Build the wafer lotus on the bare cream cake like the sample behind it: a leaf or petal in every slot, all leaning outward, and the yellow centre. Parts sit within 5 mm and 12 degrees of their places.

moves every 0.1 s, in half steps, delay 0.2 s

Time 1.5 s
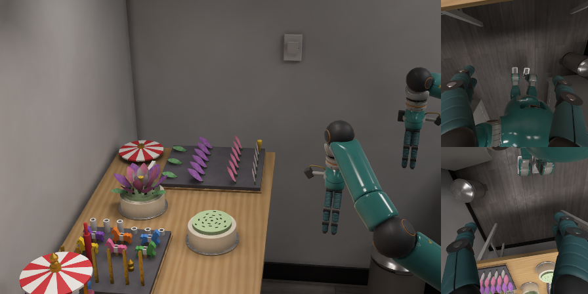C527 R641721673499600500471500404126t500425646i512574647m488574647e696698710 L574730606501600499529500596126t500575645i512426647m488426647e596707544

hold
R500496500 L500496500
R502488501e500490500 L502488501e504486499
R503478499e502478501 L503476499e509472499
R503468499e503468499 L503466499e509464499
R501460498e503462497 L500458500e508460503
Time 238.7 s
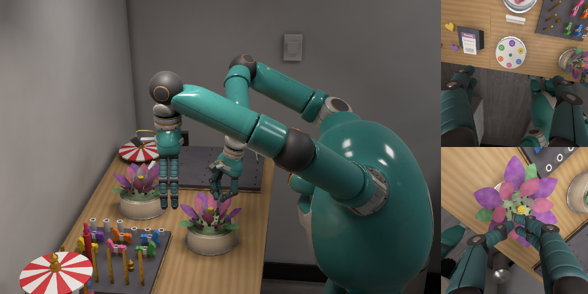C527 R498749658476597501431482570000t500491645i512507647m488508647e517672729 L472678558501600499502501600126t500575645i512426647m488426647e538653549

hold
R498504495502502501500
R496508488501504503500
R495508484501504503500
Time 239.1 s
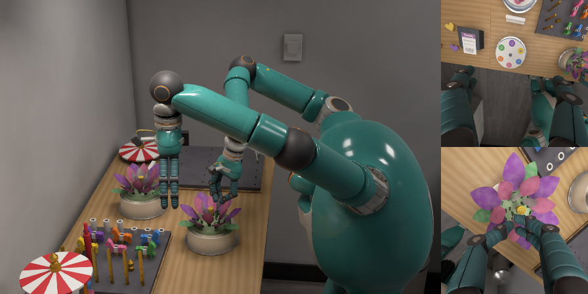C527 R498749658475597501431482570000t500491645i512507647m488508647e516672728 L472678557501600499502501600126t500575645i512426647m488426647e538653550

R497508484502504501500
R498508493502504501500
R502508501
R503506503
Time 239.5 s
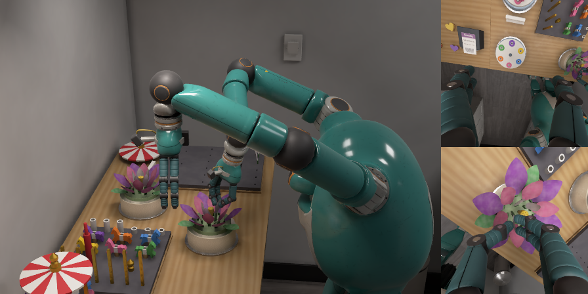C527 R497751655475597504434480572000t500491645i512507647m488508647e515673724 L472678557501600499502501600126t500575645i512426647m488426647e538653550

R503506503
R501506503
R499506502501500496500i500497499m500495498
R494506498503500491500
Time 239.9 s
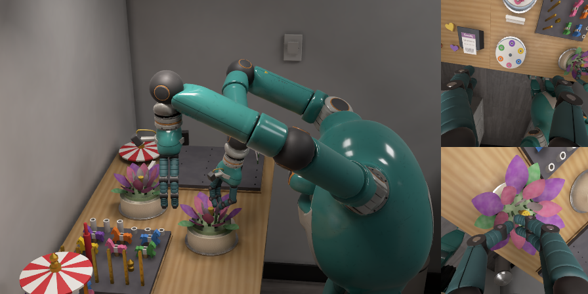C527 R497753656474597504434480572000t500491645i512507647m488508647e515674725 L472678558501600499502501600126t500575645i512426647m488426647e538653550

R489506494507498486500
R486508493508498482500
R488512492508500482500
R493508496506500489500
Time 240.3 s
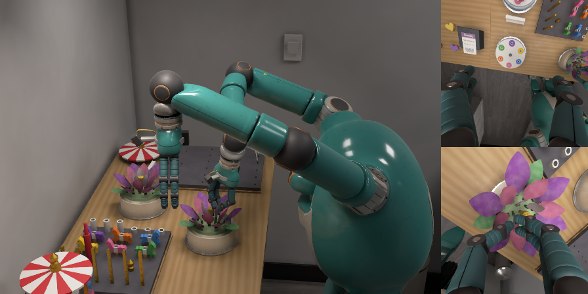C527 R496754655482598507432482571000t500490645i512507647m488508647e513676721 L472678558501600499502501600126t500575645i512426647m488426647e538653550

hold
R500500500500500500500
hold
Rt500504499i500497499m500497499
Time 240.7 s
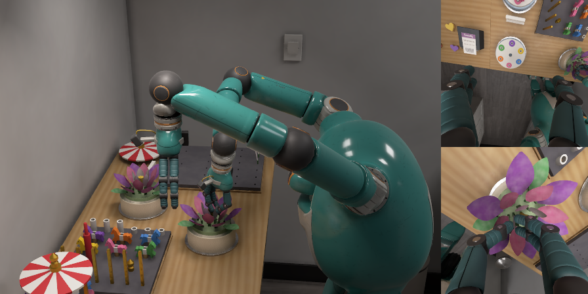C527 R495755654489599511431485571000t500490645i512507647m488508646e512678719 L472678558501600499502501600126t500575645i512426647m488426647e538653550

Rt500501500i500499500m500499500
Rt500499500i500501500m500501500
Rt500498500i500502500m500502500
Rt500497500i500503500m500503500
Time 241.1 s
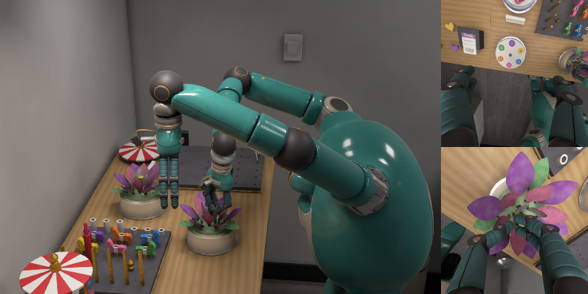C527 R495756654489599511431485571002t500490646i512508647m488509647e512678719 L472678558501600499502501600126t500575645i512426647m488426647e538653550

hold
Rt500498500
R500500500
R500498500
